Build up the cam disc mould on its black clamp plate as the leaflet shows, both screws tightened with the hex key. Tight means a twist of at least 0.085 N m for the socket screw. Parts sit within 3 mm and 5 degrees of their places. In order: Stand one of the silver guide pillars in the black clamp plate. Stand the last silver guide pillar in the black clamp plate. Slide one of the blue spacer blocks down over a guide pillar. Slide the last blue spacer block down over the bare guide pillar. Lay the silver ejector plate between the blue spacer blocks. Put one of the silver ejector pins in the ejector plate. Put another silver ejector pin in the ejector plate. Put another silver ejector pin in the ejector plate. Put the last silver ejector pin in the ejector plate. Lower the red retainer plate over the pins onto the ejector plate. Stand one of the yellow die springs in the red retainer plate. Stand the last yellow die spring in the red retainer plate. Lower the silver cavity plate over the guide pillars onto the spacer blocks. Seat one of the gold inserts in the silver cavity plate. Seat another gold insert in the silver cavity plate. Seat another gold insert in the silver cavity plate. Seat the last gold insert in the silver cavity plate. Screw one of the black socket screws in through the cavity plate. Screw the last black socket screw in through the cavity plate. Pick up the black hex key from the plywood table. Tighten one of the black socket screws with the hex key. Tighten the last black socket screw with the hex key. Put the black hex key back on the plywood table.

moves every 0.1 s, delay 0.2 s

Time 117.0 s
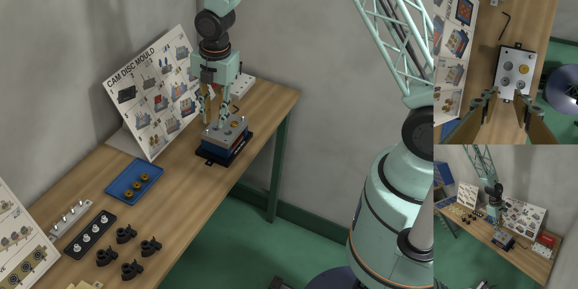C543 R497745541500600501590500455038e541553515

R449510467499495502500
R450513468499495502500
R450515468499495502500
R450519468499495502500
R452522470499495502500
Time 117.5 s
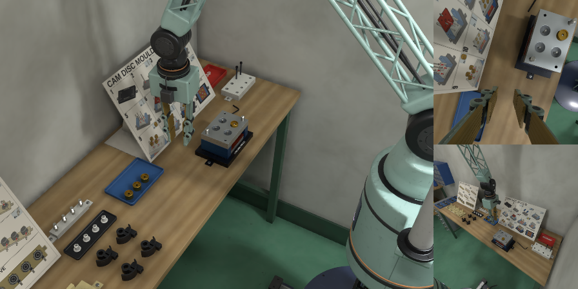C543 R467751522502600501593499464038e521564500

R455527473498495502500
R462531476498496502500
R476528485499497503500
R489522493
R497512499499499503500
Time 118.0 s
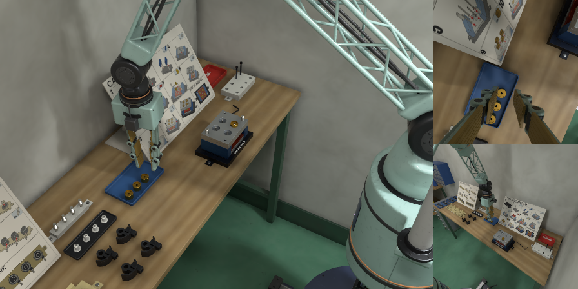C543 R447763510503600500596498471038e507576494

hold
hold
hold
R501506501
R501511501
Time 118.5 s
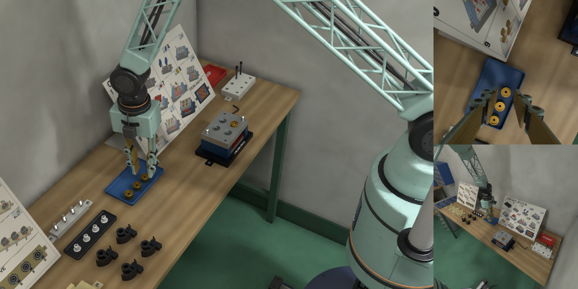C543 R446767509500600500596500473038e503580493

R500513500
R500511500
R500506500
hold
hold
